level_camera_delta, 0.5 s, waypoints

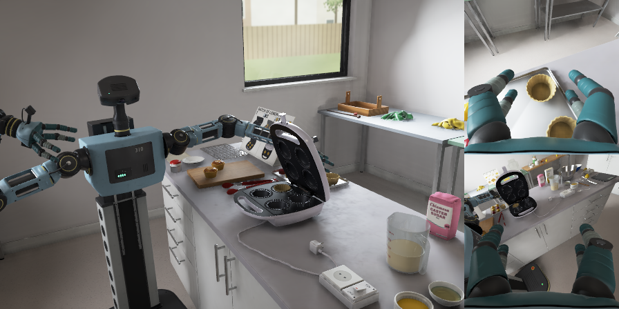R -543 294 1116, 91 41 7, -2 22 -98, 112, tips 19 -66 131, 19 66 131, -19 66 131, -19 -66 131. L 426 598 1676, 85 53 1, 1 0 -100, 82, tips 19 49 131, 19 -49 131, -19 -50 132, -19 49 132. Base. Camera 700, -1 30 95, 100 5 0

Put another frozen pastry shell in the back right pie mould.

R500500500500500500500 L533547500500500498499t500500500i500500500m500500500r500500500 B500500500
